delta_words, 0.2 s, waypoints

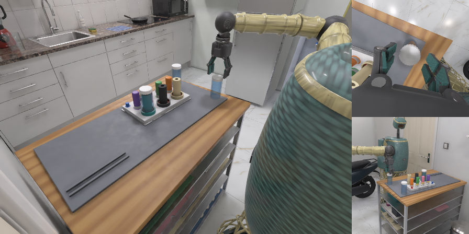R 209 392 902, -1 100 0, 80 1 -59, 74. Base. Camera 546, -1 60 80, 100 2 0

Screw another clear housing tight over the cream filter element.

R left 2 down 35 B500500500
